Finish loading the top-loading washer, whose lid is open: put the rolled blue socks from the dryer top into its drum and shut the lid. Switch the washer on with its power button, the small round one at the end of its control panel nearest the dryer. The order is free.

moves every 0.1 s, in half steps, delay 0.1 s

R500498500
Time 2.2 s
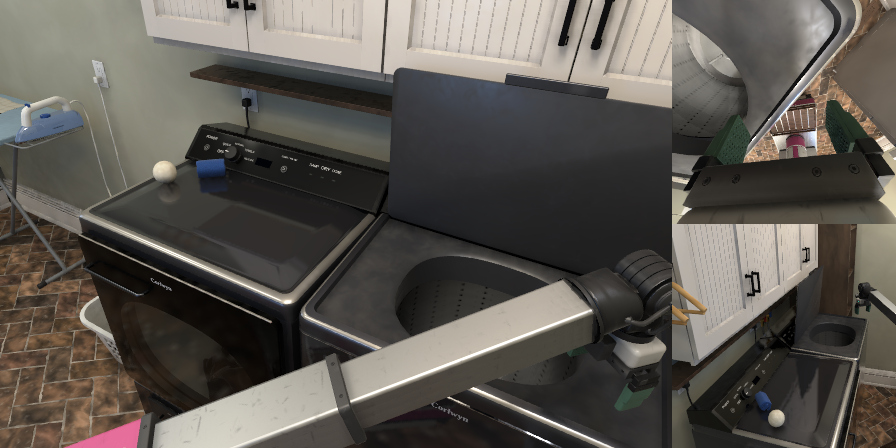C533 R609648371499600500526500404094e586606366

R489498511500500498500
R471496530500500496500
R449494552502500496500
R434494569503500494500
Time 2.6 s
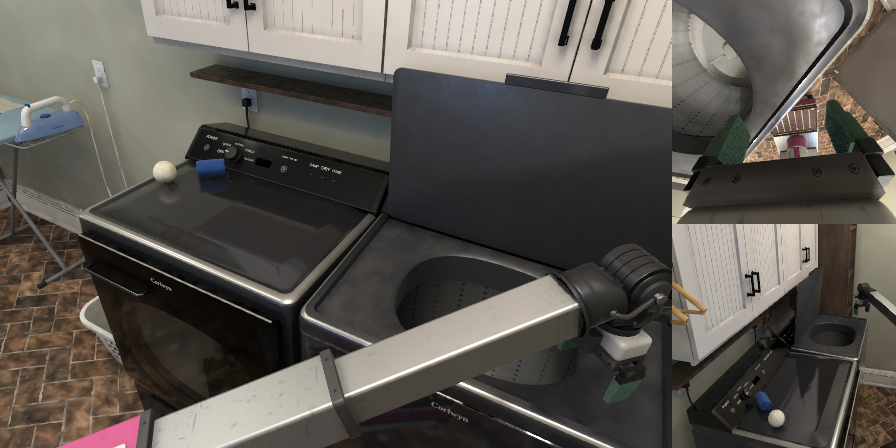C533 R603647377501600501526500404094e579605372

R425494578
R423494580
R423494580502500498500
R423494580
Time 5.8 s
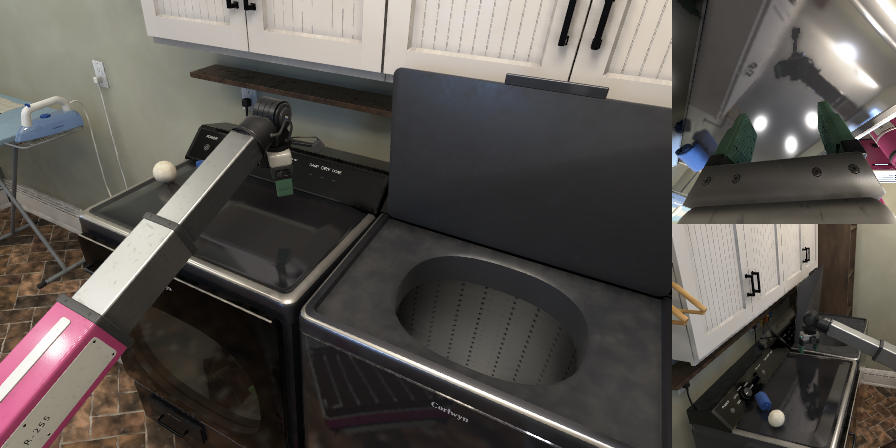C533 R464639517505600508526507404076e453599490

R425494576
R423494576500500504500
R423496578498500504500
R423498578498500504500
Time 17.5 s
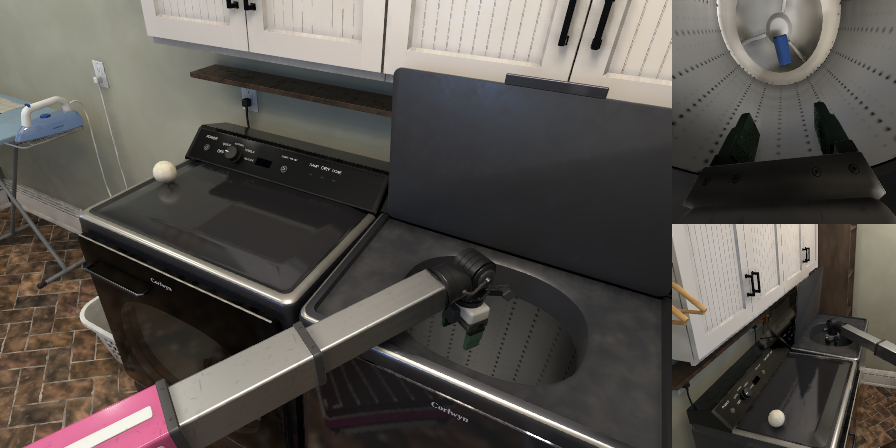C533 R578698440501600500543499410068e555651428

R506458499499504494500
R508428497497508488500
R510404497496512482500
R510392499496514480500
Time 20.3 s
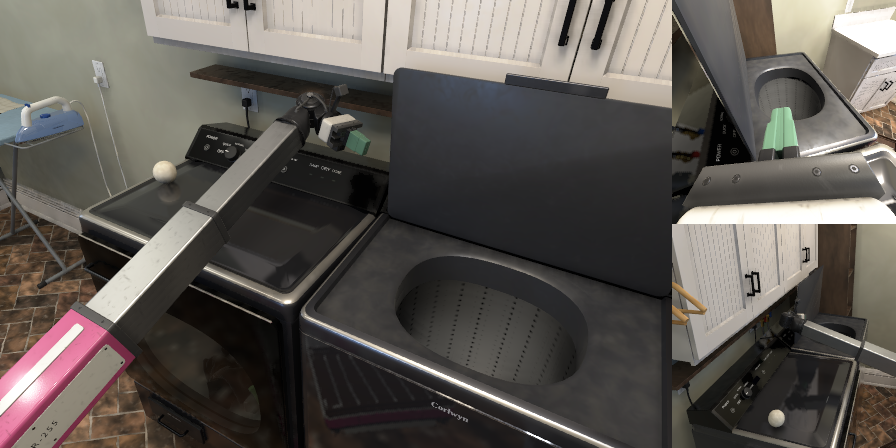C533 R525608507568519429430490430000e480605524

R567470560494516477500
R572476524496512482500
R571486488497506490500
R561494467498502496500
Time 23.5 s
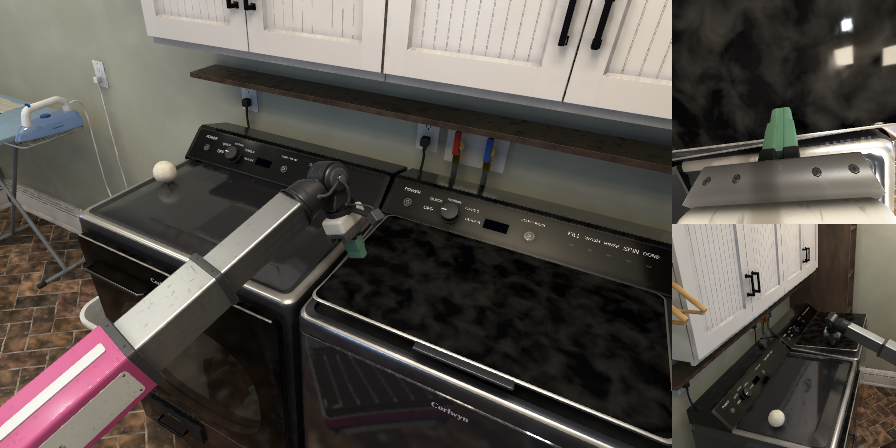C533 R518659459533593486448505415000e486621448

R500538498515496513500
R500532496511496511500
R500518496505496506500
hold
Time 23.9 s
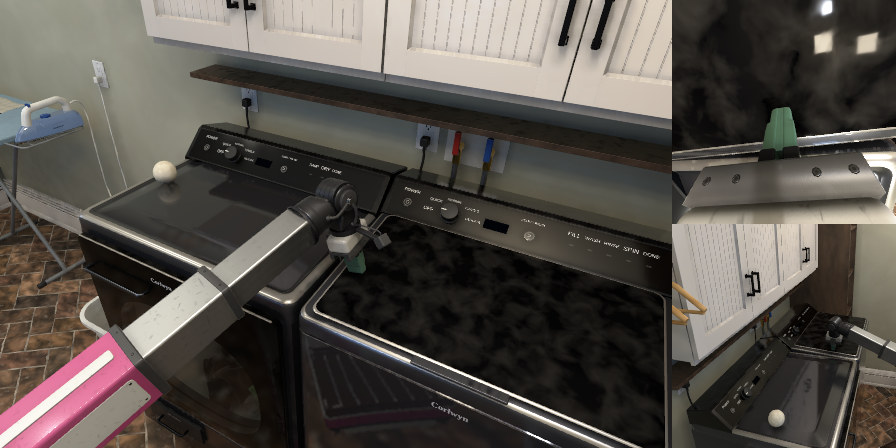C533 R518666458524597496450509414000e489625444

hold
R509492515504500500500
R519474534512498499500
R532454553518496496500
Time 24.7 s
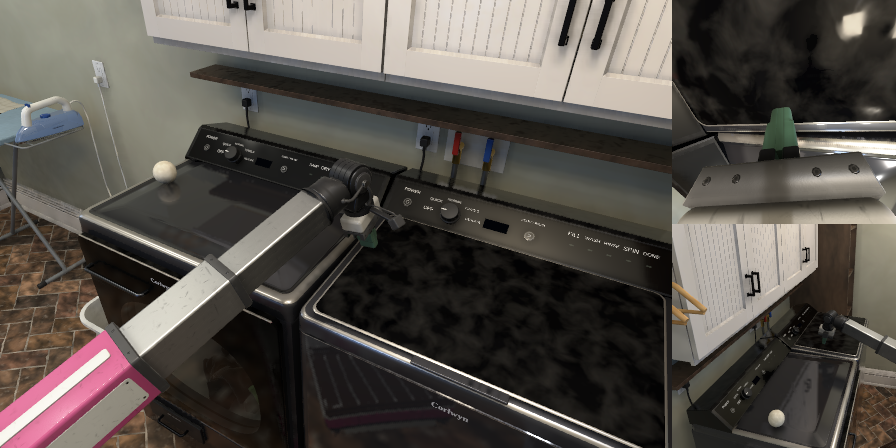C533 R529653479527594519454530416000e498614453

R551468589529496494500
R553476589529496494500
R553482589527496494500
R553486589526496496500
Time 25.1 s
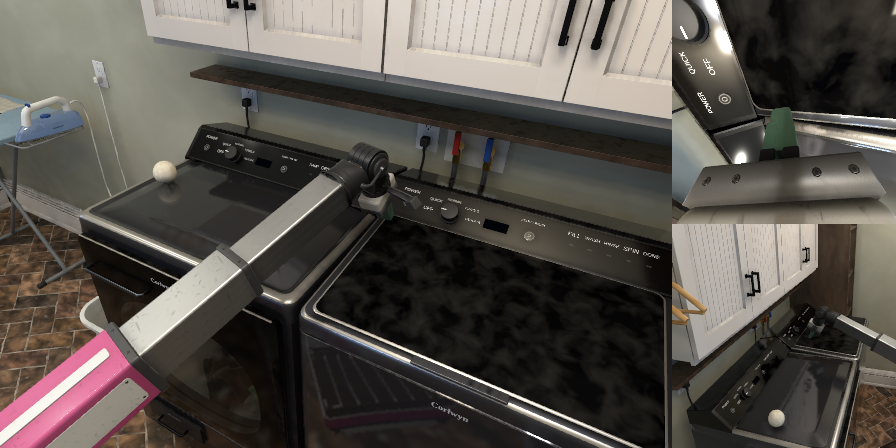C533 R539648496529588537458546422000e508612463

R549490582526496496500
R541492566522498496500
R528494545516498497500
R514496521
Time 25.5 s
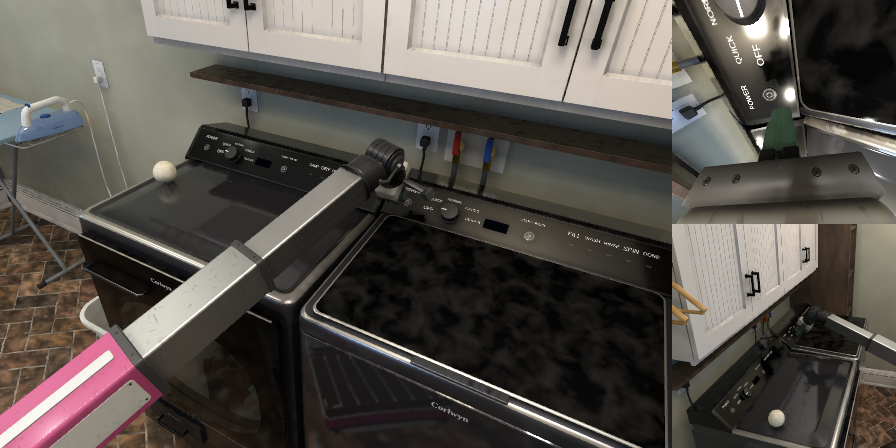C533 R548647513530580552460560431000e516614471

R506498504
hold
hold
hold
R507510509
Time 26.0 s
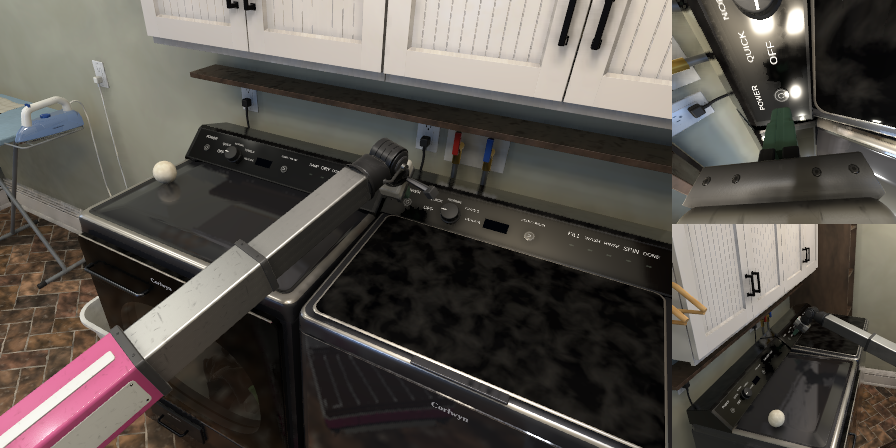C533 R549647515530579554461562432000e517615472

R514524519
R520532528
R520530528
R516526521
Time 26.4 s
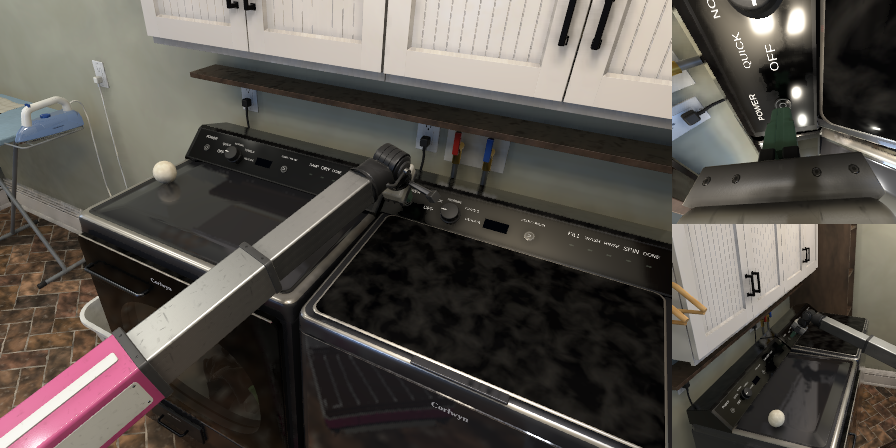C533 R553654521530579554461562432000e520620477

R511520513
R507514509
R507510507
hold
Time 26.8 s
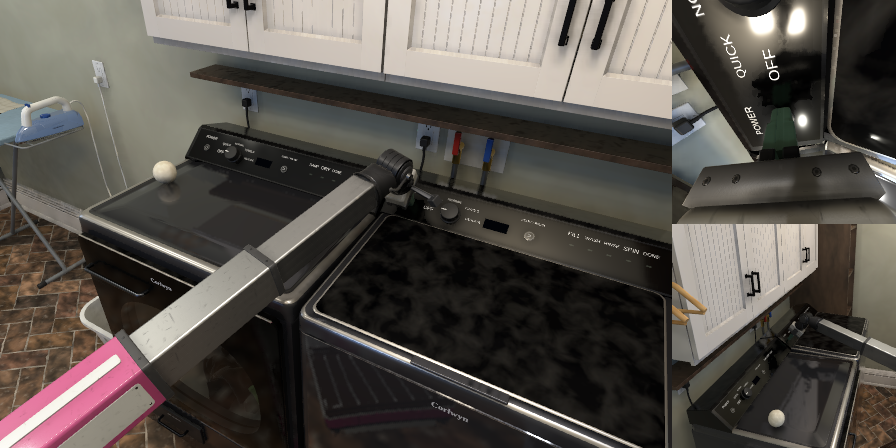C533 R554657523530579554461562432000e522624480

hold
R497486490
R490468477
R481446464
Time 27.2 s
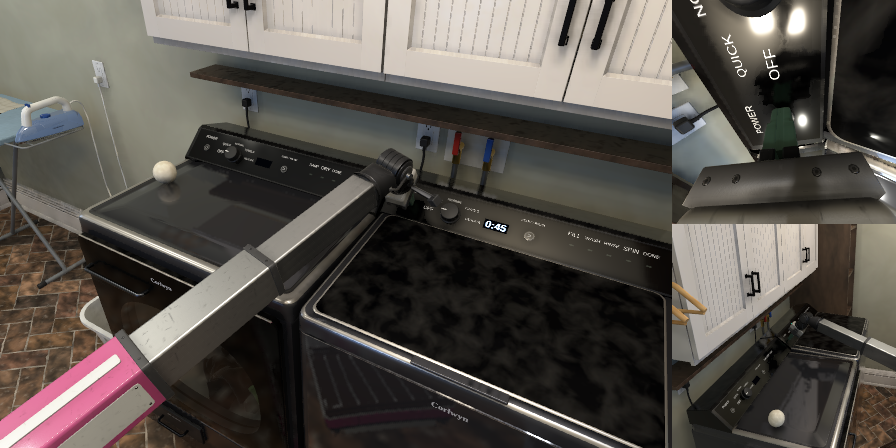C533 R553655521530579554461562432000e521621478

R476432454500500498540
R472428449500500500540
R472426449500500500540
R472428451500500500540
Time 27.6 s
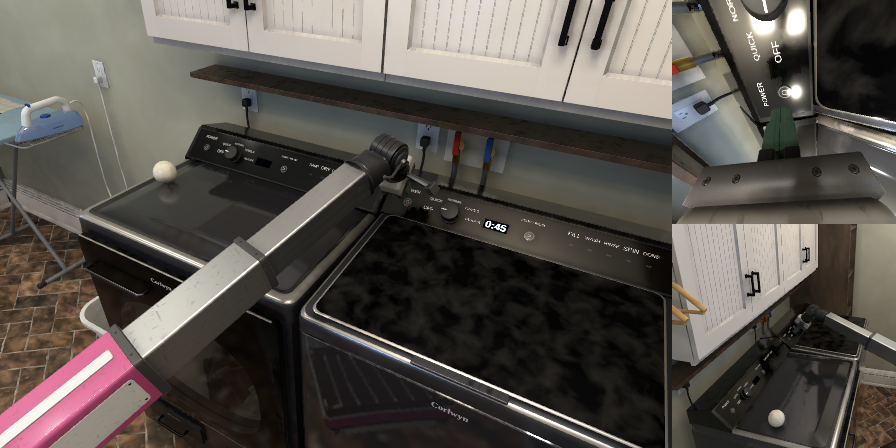C533 R547640511531579554461562432030e515608469

R474432454500500500540
R481446462500500500540
R488462475
R495480486
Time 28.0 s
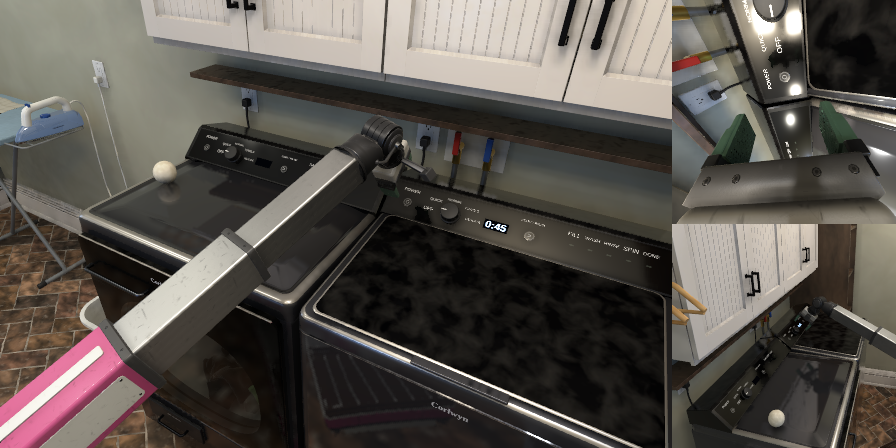C533 R543628503531579553461562431080e511598461

R499492494
hold
hold
hold
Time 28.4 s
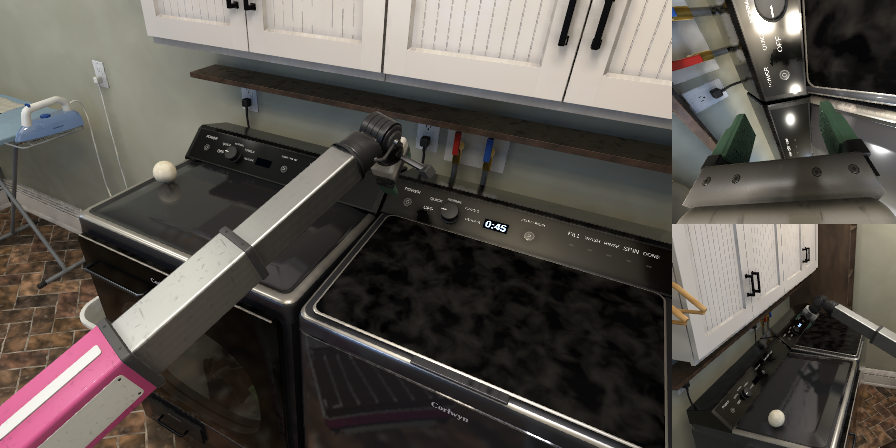C533 R543628503531579553461562431080e510598461

hold
hold
hold
hold
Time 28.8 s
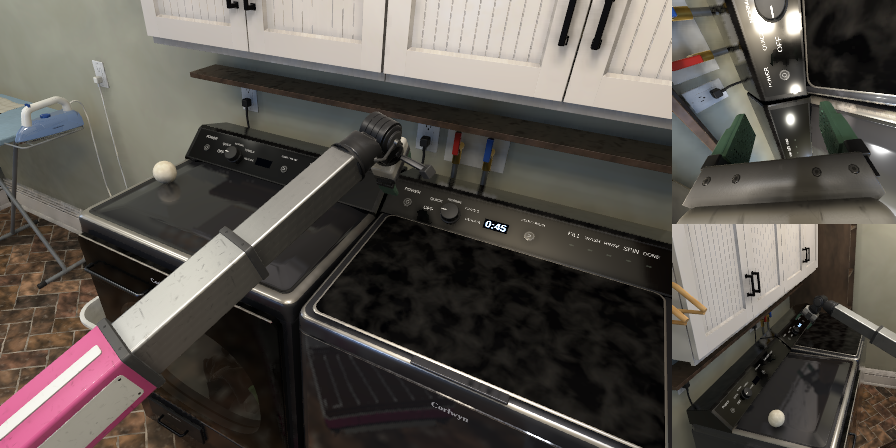C533 R543628503531579553461562431080e510598461

hold
hold
hold
hold
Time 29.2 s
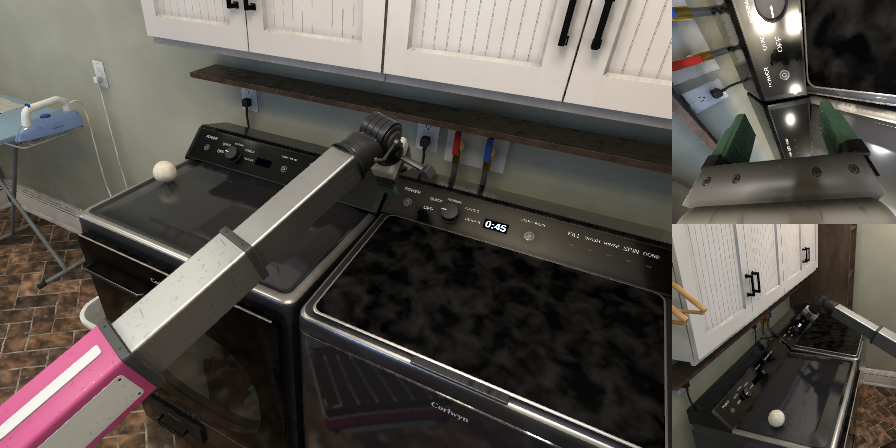C533 R543628503531579553461562431080e510598461

done
